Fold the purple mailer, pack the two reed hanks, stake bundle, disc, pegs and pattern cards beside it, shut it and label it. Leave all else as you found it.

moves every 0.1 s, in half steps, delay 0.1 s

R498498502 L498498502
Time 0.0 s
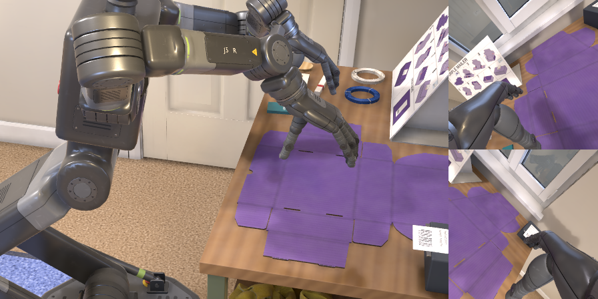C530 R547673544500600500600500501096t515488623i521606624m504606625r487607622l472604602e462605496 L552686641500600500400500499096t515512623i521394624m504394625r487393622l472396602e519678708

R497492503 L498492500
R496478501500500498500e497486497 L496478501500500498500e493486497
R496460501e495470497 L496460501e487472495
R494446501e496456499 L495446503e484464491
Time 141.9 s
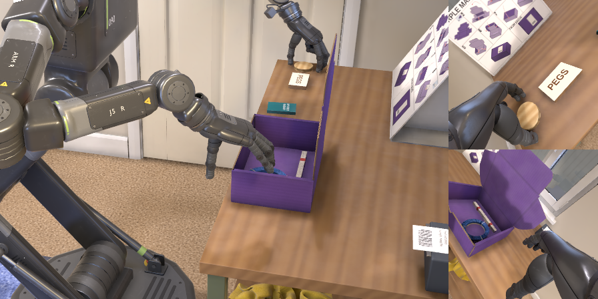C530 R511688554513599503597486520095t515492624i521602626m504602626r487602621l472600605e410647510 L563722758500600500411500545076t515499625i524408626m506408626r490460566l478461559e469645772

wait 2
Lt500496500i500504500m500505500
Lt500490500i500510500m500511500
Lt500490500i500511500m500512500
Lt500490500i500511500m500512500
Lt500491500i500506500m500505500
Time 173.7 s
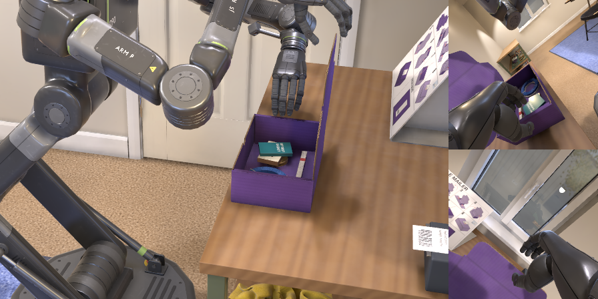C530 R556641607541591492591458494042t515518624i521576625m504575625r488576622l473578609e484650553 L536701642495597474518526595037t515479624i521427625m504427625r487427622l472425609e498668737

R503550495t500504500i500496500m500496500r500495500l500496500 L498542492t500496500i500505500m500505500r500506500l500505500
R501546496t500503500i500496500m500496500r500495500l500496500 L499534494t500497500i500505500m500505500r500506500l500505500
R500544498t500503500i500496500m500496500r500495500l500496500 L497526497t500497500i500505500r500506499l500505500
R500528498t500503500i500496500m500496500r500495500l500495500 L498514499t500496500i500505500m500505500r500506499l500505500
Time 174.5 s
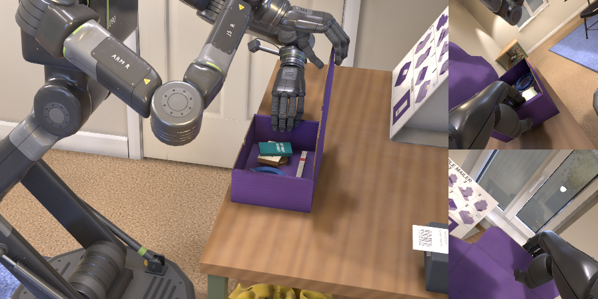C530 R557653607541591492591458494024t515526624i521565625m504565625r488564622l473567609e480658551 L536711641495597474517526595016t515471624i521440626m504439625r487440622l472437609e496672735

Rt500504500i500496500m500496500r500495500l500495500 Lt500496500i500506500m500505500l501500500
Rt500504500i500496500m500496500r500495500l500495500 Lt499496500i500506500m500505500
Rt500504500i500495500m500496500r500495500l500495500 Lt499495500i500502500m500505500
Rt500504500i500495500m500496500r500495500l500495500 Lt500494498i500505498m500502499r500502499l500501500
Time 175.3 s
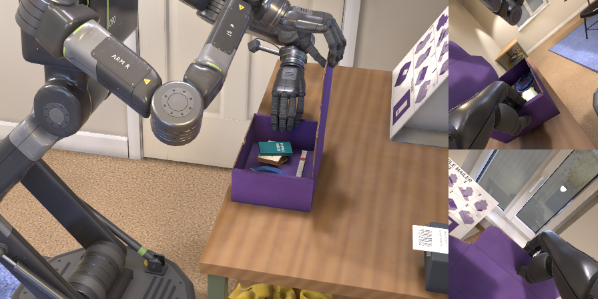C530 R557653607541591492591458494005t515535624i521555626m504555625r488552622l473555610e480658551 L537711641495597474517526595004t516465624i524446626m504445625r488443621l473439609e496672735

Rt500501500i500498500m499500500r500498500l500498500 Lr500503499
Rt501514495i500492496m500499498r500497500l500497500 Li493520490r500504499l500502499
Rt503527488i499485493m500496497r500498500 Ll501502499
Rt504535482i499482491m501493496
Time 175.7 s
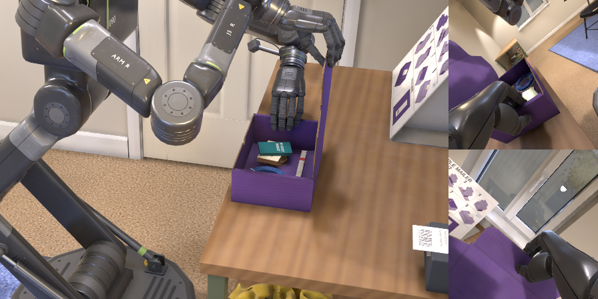C530 R557653607541591492591458494001t516536624i521552625m504552624r487550622l473552610e480658551 L536711641495597475518526595004t516464624i523446626m505445625r488443621l472440609e496672735

Rt504533483i498483492r501494497l501497499
Ri499482492m500494497l501496498
Rt504531484r501493497
Rl501497499
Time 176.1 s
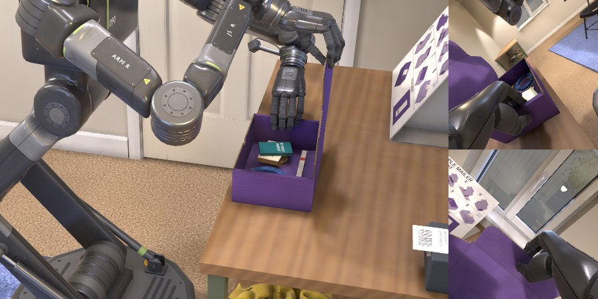C530 R557653607541591492591459495000t516539624i521552625m504551623r487549622l472551609e480658551 L537711641495597475518526595004t516464624i523446626m505445625r488443622l473440609e496672735

R495498497
R485500499497502486500 Li496521490r500505498l502501500
R474504502495502470500 L496502499
R466506504493502463500 L496504499
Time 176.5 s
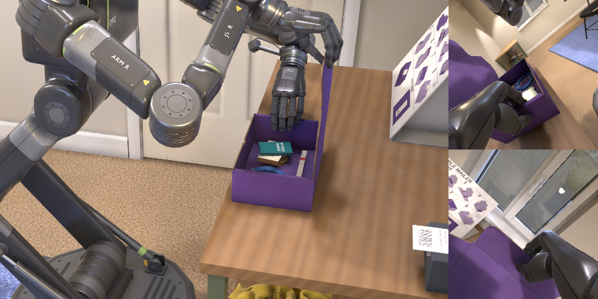C530 R556653607546589491589454495000t516538624i521551625m503551623r487549622l472551610e479658550 L537711641495597475518526595004t516464624i523446626m505445625r487444622l473440609e496672735

R466506504493500461500
R470508503493500461500e470532487
R472510505493502461500e471530488
R474512504493502461500
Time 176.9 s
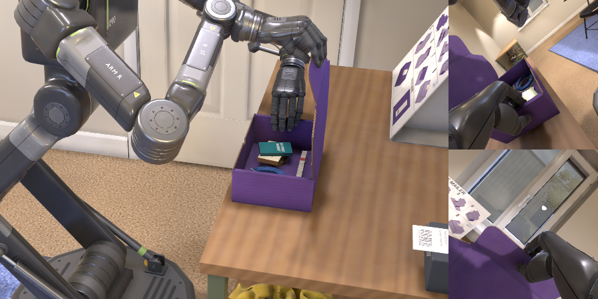C530 R551654608567573487574432498000t516538624i521551625m503551623r487549622l472551610e472665546 L537711641495597474518526595004t516464624i522446626m505445625r487444622l474440609e496672735

R476514504493500461500
R480516501493500461500
R485518499493502461500t503532484l502497499
R492522500493502463500
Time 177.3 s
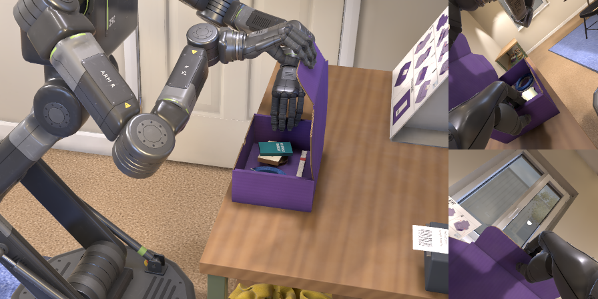C530 R547656609583553484554416502000t516538624i521551625m503551623r487549622l472551610e465672544 L537711641495597474518526595004t516464624i522446626m505445625r487444622l474440609e496672735

R496526499493502463500e478522503
R500534498493500463500e482520504
R501542498493500463500e486520510 Lt505468485r501506498l500501500
R503550497494500466500e489522515
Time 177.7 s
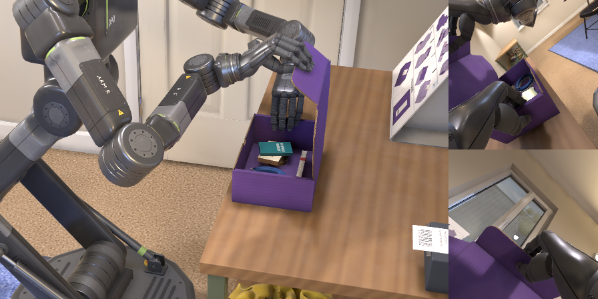C530 R547659609594528481530405507000t515539623i521552625m503551623r487549622l473551610e459676544 L537711641496597474518526595004t516464624i522446626m504445625r487444622l474440609e496672735

R503554497495500472500t502529485i499481491r502493496e496518517 L498504499
R501544498498500484500
hold
hold
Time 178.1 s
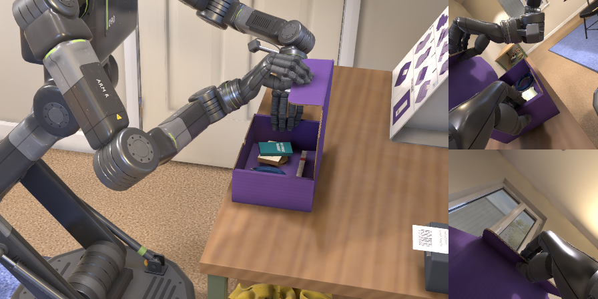C530 R547665609598511481513401510000t515540623i519552626m503551623r487548621l474548609e457680545 L537711641495597474518526595004t516464624i522446626m505445625r487444622l474440609e496672735

hold
R499514496t501517493i501489495m501497499r501497499l499500500
R497520495t500502500i500499500m500499500r500499500l499500500
R495524495501502506500t500499500i500501500m500501500r500501500l500501500
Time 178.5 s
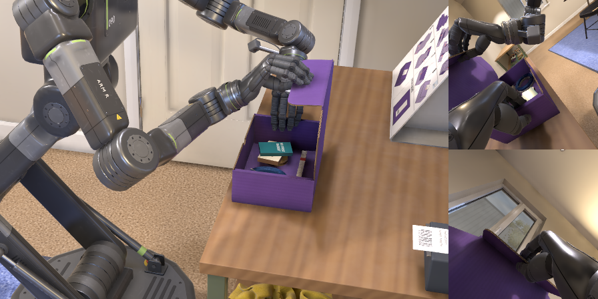C530 R547666609598511481513401510000t515539624i520553626m504551623r487548621l473548609e457680546 L537711641496597474518526595004t516464624i522446626m505445625r487444622l474440609e496672735

R495526495t500499500i499501500m500501500r500502500l501502500
R497522495502502508500t500498499i499500499m500501499r500502499l500503500 Li497522489m500509496r501507497l500502499
R498522492502500508500t500498500i499500499m500501499r500502499l500503500
R500520492502500510500t499492500i500509500m500506499r500507499l499510501
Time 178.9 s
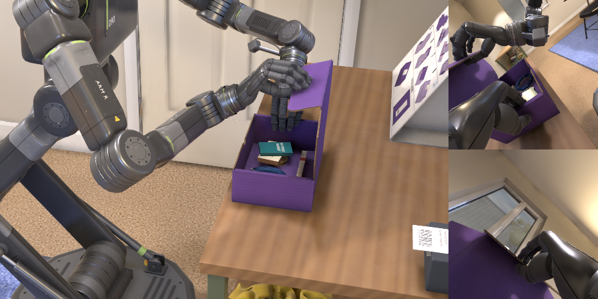C530 R546669609597514481516402510006t515536624i519559627m503557625r487553622l474551609e455681546 L537711641495597474518526595004t516464624i521446626m504445625r487444622l473440609e496672735

R503522493502502510500t499485500i501513499m500510499r500515500l499515501
R503520493502502510500t500482500i502517498m500516499r501523498l499519501 L498504499
R503516493502502510500i502516496m501516499r502524498l500518500
R501514496502500510500i502512496m502515499r501514499l500513500
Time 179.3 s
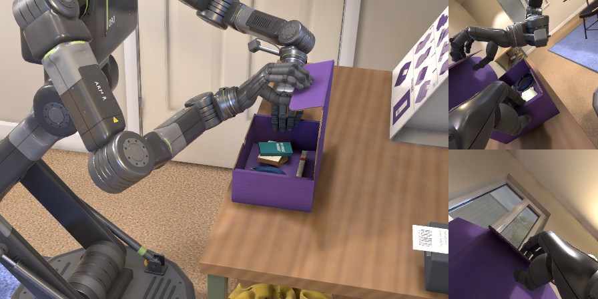C530 R546672609596519481521403509039t515521624i520576625m503573624r487572621l472568610e455682545 L536711641495597475518526595004t515464624i521446626m504445625r487444621l473440609e496672735

R501514498502500508500i502506497m502510499r500502501l500508499
R501512498502500508500i502500499m502504500
R503512497502502510500i501496501m501499501r500495501
R503514497503502512500i500493502m500497501
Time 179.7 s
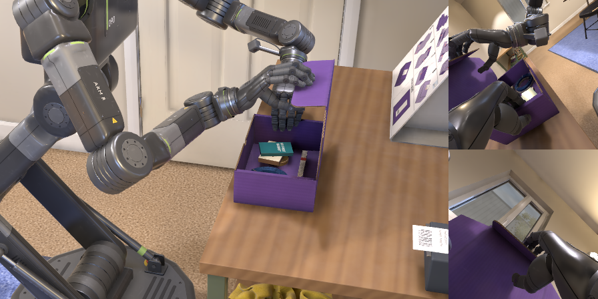C530 R546674608595523481525404508055t515516624i522587622m505586624r488581621l472579609e454682545 L536711641495597475518526595004t515464624i520446626m504445625r487444621l473441609e496672735

R503512497503500512500i500492502m500495501r500495500
R497504497502500510500i500491502m500494501r500495500
R493492497502500508500i500490501m499494500r500495500
R485476499i499490500m499494500 Lt505469485i499521490l500501500
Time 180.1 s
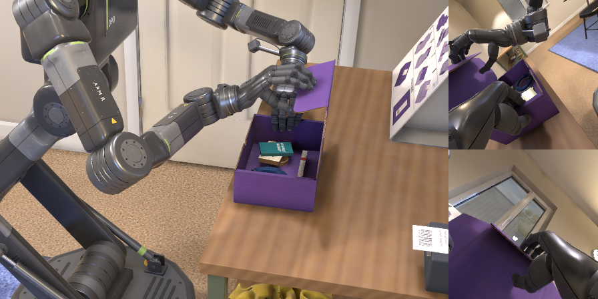C530 R546675608594529482531405507051t515516624i522582625m505582625r488577622l472579609e454682545 L536711641495597474518526595004t516464624i520446626m504445625r487444621l473441609e496672735

R477462499i499491500m499495500r500500499e511488495
R461456491i499492500m500498500r500502500
R446458480
R428464466i499496500r500502500
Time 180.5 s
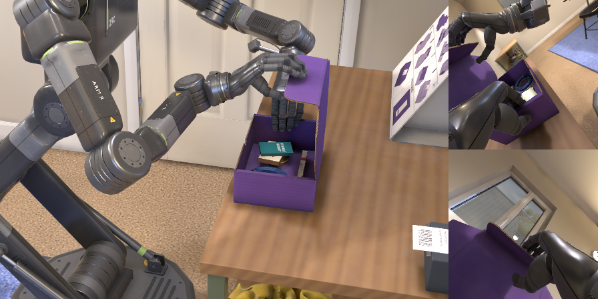C530 R540667608593530482532405506044t515516624i521574625m504577625r488576622l472579609e453680543 L536711641495597474518526595004t516464624i520446626m504445625r487444621l473441609e496672735

R420468459i499498500
R441480469i499500500
R474492488i500503500e497492488
Ri501504500e513494501
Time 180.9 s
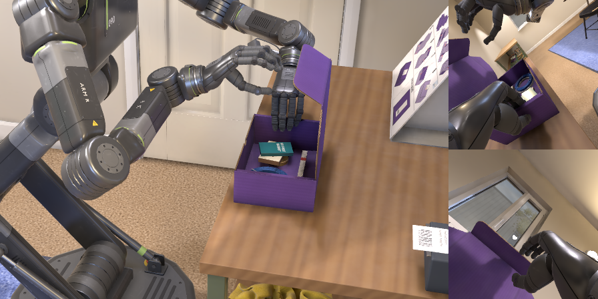C530 R528662602593531482532406506043t515517624i520572625m504577625r488578621l472579609e445678535 L536711641495597475518526595004t515464624i520446626m504445625r487444621l473441609e496672735

Ri501504500
hold
R496506484505500503500t500502500i500499500r500498500l500499500 Lt502483494i499511496m500505498r501503499
R495514460511496510500t500508500i500495500m500498500 L498502499t501500500i500501500m500501500r500501500l500499500
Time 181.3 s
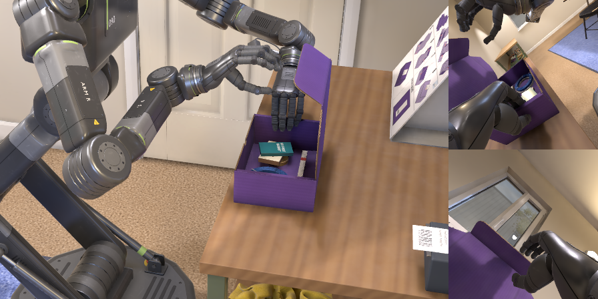C530 R528662602593531482532406506045t515517624i521577625m504577625r488578621l472579609e445678534 L536711641495597474518526595004t516464624i520446626m504445625r487444621l473441609e496672735

R494520440515494513500t500502500i500499500m499500500 L498500499t500501500i500499500m500499500r500499500
R493524434518494514500t500509499i500496499m500497500 L498498499t500501500i500499500m500498500r500498500l500498500
R493526434518494516500t500497500i500502500m500499500 L498490500500500500500t500501499i500498499m500497499r500497500l500497500
R493524436518492516500e460448454 L499478502t500502500i500497500m500497500r500497500l500497500
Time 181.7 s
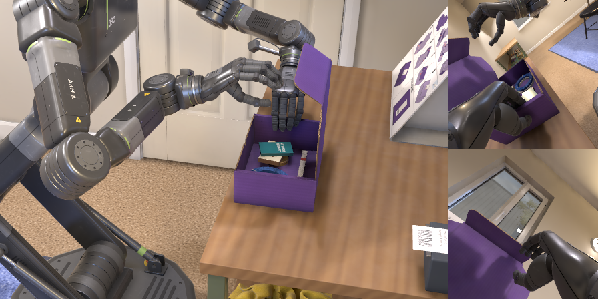C530 R527666591591541489541409497036t515523624i521573625m504575625r488576621l472578609e437672526 L536710641495597475518526595009t515467624i520444626m504443625r487442622l473439609e496672735

R493522434518494514500e463444455 L499460504t500508500i500487500m500492500r500492500l500492500
R492522432518494514500m500501500 L498444509t500512500i500483499m500487500r500491500l500487500
R493524434518494516500 L500442518501492504500t500514500i500484499m500487500r500487500l500486500
R495524433518494516500 L503452530503480512500t500508500i501492499m500490500r500490500l500491500
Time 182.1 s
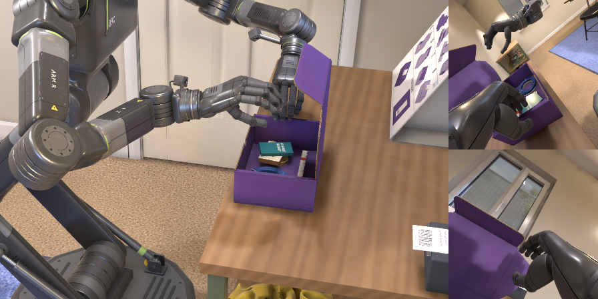C530 R526671578586551499551415489041t515519624i521575625m504575625r488576621l472578609e427661517 L537702642495597474517526595030t515476624i520430625m504432625r487434622l473428609e497670737

R495524433518494516500 L505462540504470518500r500492500
R495524435518494514500 L508468543507466519500
R499518445518494514500 L509470545507464519500e490470537
R507508459516494517500 L509470545505464519500
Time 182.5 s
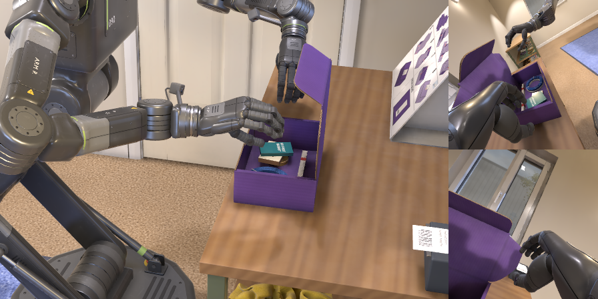C530 R526676566579560510561423481042t515519624i521575625m504576625r488576621l472578609e417650511 L538694651489596476495524597042t515482624i521425625m504425625r487424622l473422609e495665744

R512498472516494517500 L509472545505464519500
R516492480516494517500 L510474541503464520500
R519490483516496517500 L513474530500466516500
R519490483515496519500 L518476516495464514500
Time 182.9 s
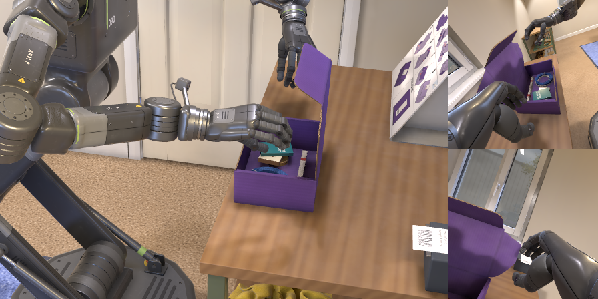C530 R529676561571567521570433475042t515519624i521575625m504576625r488576621l472578609e415644509 L540689660482595474467519593042t515482624i521425625m504425625r487424622l473422609e492658752

R519492483515496519500 L524478507491464512500
R519492483516496517500 L525478502489462513500
R519492483516496517500 L525478500489464513500
R519490483516494517500 L525480500488464511500
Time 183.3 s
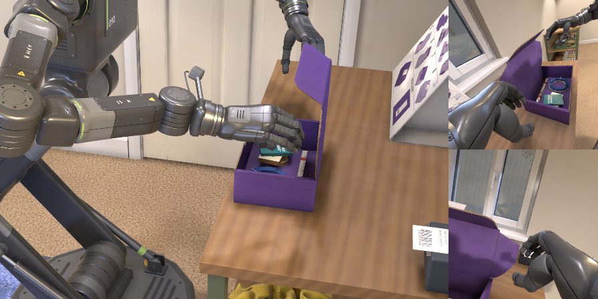C530 R533675559561573530579446470042t515519624i521575625m504576625r488576621l472578609e417640508 L546684661481591464443520580042t515482624i521425625m504425625r487424622l473422609e489656755

R519490483517494519500 L525480500488462511500
R519492483517496519500 L525480500488462511500
R519492485516496517500 L525478500488462511500
R517492486516496517500 L525478500488464511500
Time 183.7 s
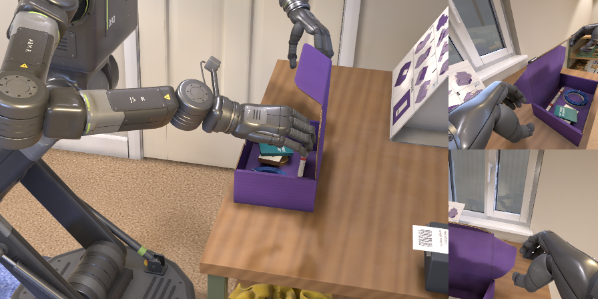C530 R537673556551576541586460468042t515519624i521575625m504576625r488576621l472578609e420636508 L551680661485586452423520561042t515482624i521425625m504425625r487424622l473422609e488655757

R519492483517496519500 L525478500488464511500
R519492483517496519500e544470502 L524478498488462511500
R519492485517494519500 L522478499489462513500
R519492485516496517500 L522478499489462513500
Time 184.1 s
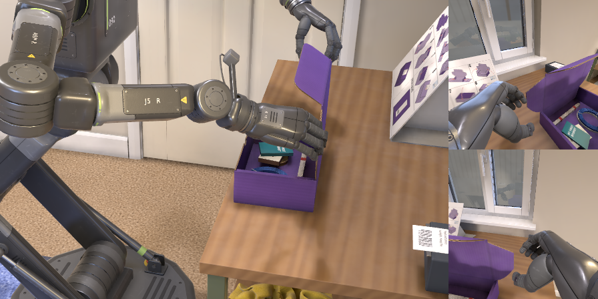C530 R541671553540576551591475467042t515519624i521575625m504576625r488576621l472578609e424631508 L557675661492581442409518537042t515482624i521425625m504425625r487424622l473422609e488655758

R520494487516496517500 L522478499489462513500
R519498495516496517500 L522480497488462511500
R517506510511496512500 L519490483490468511500
R516516533505498505500 L511508458494478508500
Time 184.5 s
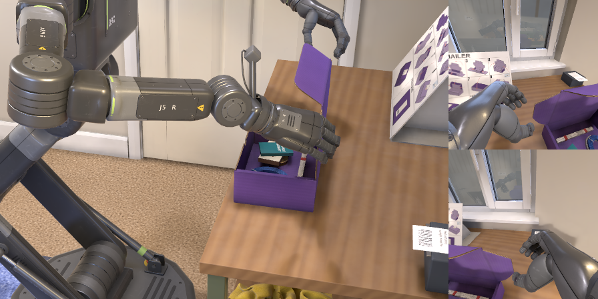C530 R545670552529574560594489468042t515519624i521575625m504576625r488576621l472578609e430627508 L563671660501575434401511511042t515482624i521425625m504425625r487424622l473422609e489656756

R511520537 L503516452497488503500
R503512522 L497512470
hold
hold
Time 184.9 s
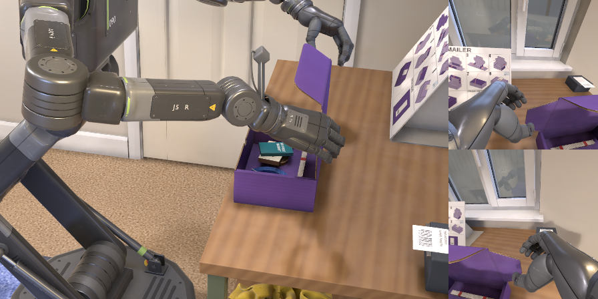C530 R548673558528574561594491468042t515519624i521575625m504576625r488576621l472578609e435628509 L564673653504574433400509503042t515482624i521425625m504425625r487424622l473422609e492662749

hold
hold
hold
R501508514t500504500i500495500m500496500r500495500l500494500e529500508 L496506482t500495500i500504500m500505500r500505500l500505500
R505516530500500502500e540502511 L496512466
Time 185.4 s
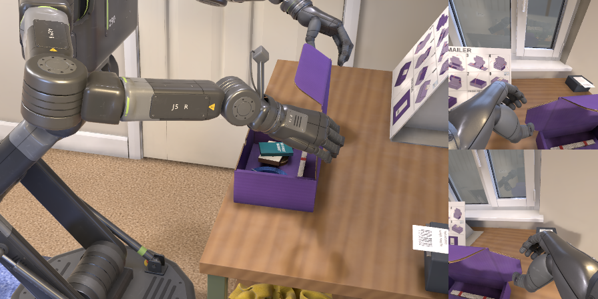C530 R548673558528574561594491468042t515519624i521575625m504576625r488576621l472578609e435628509 L564673653505574433400509503042t515482624i521425625m504425625r487424622l473422609e492662749

R509518537i500495500m500496500r500495500l500494500e542508513 L494518458500500502500m500505500r500505500l500505500
R508516533t500503500i500495500m500496500r500495500l500494500e540510513 L496516464t500497500i500503500m500505500r500505500l500505500
R504510524t500503500i500495500m500496500r500495500l500495500 L496510474t500497500i500503500m500505500r500505500l500505500
R499506515t500503500i500495500m500496500r500495500l500495500 L496504484i500503500m500505500r500505500l500505500
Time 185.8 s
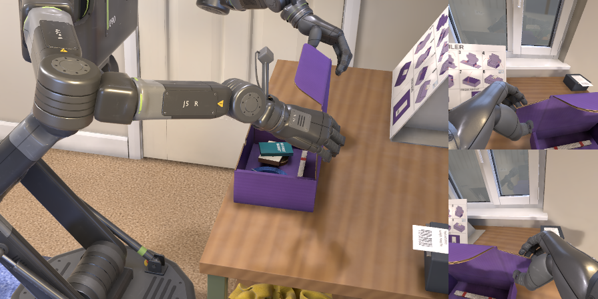C530 R550676564527574561595492469031t515523624i521568625m504570625r488569621l472570609e440629511 L564676646504574433400508503031t515476624i521430625m504432625r487431622l473429609e494666744

Rt500503500i500495500m500496500r500495500l500495500 Lt500497500i500503500m500505500r500506500l500505500
Rt500503500i500495500m500496500r500495500l501495500 Lt500497500i500503500m500505500r500506500l500505500
Rt500503500i500495500m500496500r500495500l501495500 Lt500497500i500503500m500505500r500506500l500505500
Rt500504500i500495500m500496500r500495500l500495500 Lt500496500i500503500m500505500r500506500l500505500
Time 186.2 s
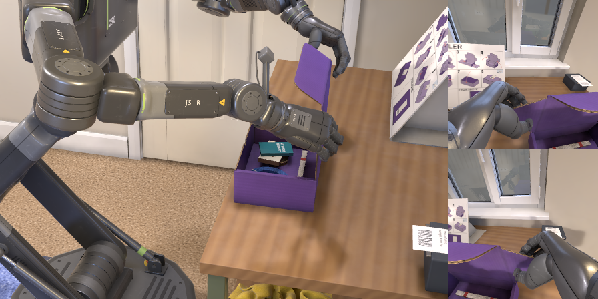C530 R550677566527574561595492468022t515527624i521562625m504565625r488562621l472563609e441629511 L564677645504574433400508503022t516473624i521433625m504438625r487438622l473435609e495667742

Ri500495500m500496500r500495500l500495500 Li500503500m500505500r500506500l500505500
Rt499504500i500495500m500496500r500495500l500495500 Lt499496500i500503500m500505500r500506500l500505500
Rt499504500i500494500m500496500r500495500l500495500 Lt499496500i500503500m500505500r500506500l500505500
Rt500504500i500494500m500496500r500495500l500495500 Lt500496500i500503500m500505500r501503500l500505500
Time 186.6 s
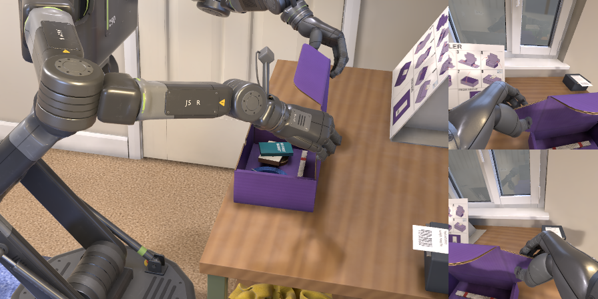C530 R550677566527574561595492468012t515531624i521556626m504560625r488556622l472557609e441629511 L564677645504574433400508503013t515469624i521437625m504445625r487445622l473442609e495667742

Rt500504500m500495500r500495500 Lt500496500i500503500m500504500r501500499l500505500
Rt500504500m500495500 Lt500496501i500503501
Rt500505500m500495500r500499500 Lt500496500i500504500
Rt500499500m500495500 Lt500501500i500505500
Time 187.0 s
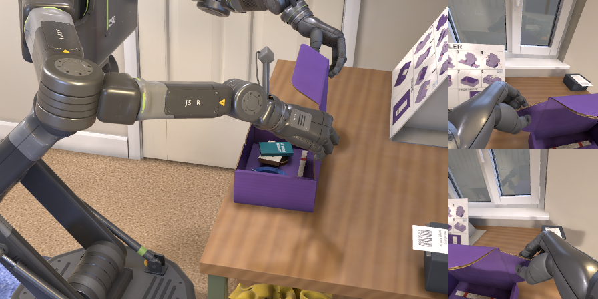C530 R550677565527574561595492468003t515534624i521551626m504554625r487552622l472553609e441629511 L564677645504574433400508503006t515465625i521440626m503448626r488446621l472447609e495667742

Rt501510497i499494498m500499499r500498499l500496500 Lt500501500i500506500
Rt502520492i499488495m500498497r500496498 Lt500501500
Rt503528488i498485493m500496497r501496498 Li500505500r500499500
Rm500495497r501496498 Lt501488496i499504498m501504498r499500500l500504500
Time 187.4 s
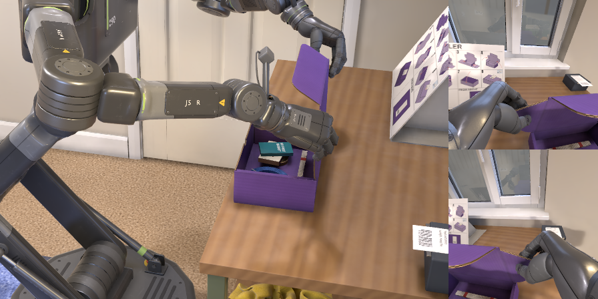C530 R550677566527574561595492469000t515537624i522549625m504552624r487552622l472550609e441629511 L564677645504574433400508503003t515466625i521446626m503448626r488446621l472447609e495667742

Ri496485493 Lt502478492i499509496m501507497r500501499
Lt503471487i499511493m501509495r500503499l500503500
Rm501496498 Lt503474488i499511494m501510495
Ri495484493 Li499512494m501511494
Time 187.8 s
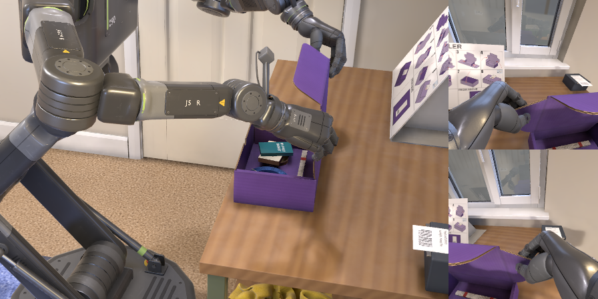C530 R550677566527574561595492468000t516538624i523549625m504551624r488552622l472549609e441629511 L564677645504574433400508503000t515461624i521449624m504448626r488446621l472451609e495667742

Lt503475489
R494500501
R490502502500510500500 L494500499500488500500
R488502503500526500500e501538504 L487500499500474500500
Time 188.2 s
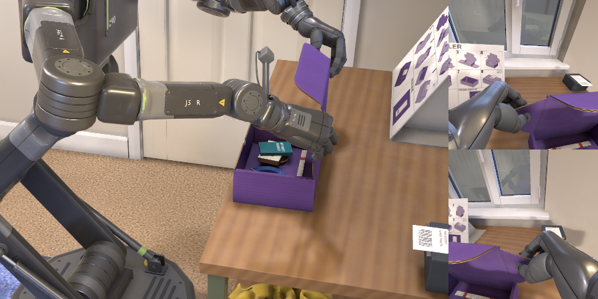C530 R550677566527574561594492468000t516537624i523549625m505551624r488552621l472549609e441629511 L564677645504574433400508503000t515461623i521449624m504448626r487446621l472451609e495667742

R486502503502536500500 L485500497498464500500
R486500503502542500500 L485500497498460500500e502530465
R487500505502542500500 L485500495498458500500e506530457
R485500508502542500500i496484492m500497499r501495498 L483500496500456500500
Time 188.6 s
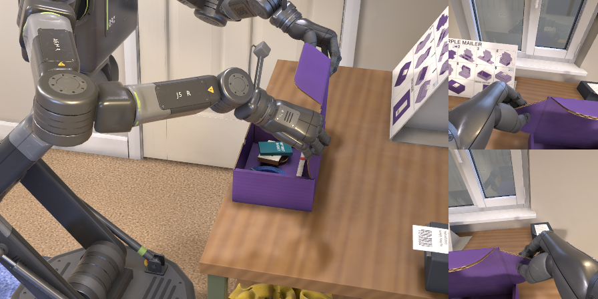C530 R548677566541574553584492446000t515537624i523549625m505551624r487553622l472549609e439636511 L562677645520574435403508479000t515461624i521449624m504448626r487446621l472451609e494672738

R483502508501542498500 L480500494500456500500i499511495m501512494r501504498
R482502510501542498500 L478500493498458500500
R480502513502542500500 L475500491498458500500
R477502518502542500500e557526532 L472500486498458500500
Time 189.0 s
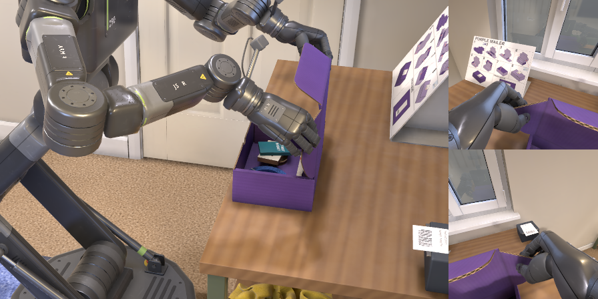C530 R546677567556573540565492424000t514537624i521549625m505552625r488554622l472549609e442642513 L560677645538573443413508451000t515461624i522449624m504448626r488445621l472451609e494678729

R475504524501542498500t505525489m500495498r501492496e562528535 L469502481500458498500
R471506534501542496500e568534544 L463504476499458496500
R471508542501538494500 L460506468497462495500
R475510549500530492500r501495498 L460508460496468493500
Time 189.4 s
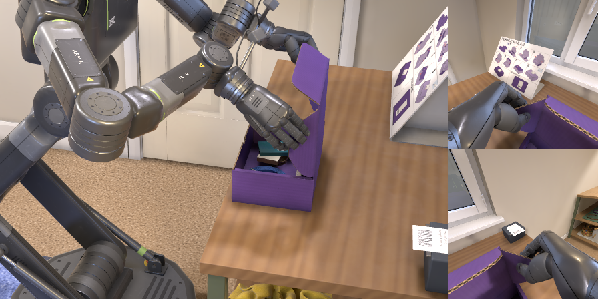C530 R542677571567571522540491409000t515538623i521550625m504551624r488552621l472549609e451647518 L554677643554572456431509428000t515460623i522448625m504448626r488447620l472451609e495684714

R477514551501524487500 L459512458495476489500t503477490i498514494r500501500
R477518551500518484500i498479490m500497498r500500501 L462516460496482482500e473528447
R473526541499510478500t502523490i498479491m500498499r500501501 L460524468494488475500e452538470
R467536533495502470500e492556529 L456532480495496468500t499477490i498514494m500508496e436544499
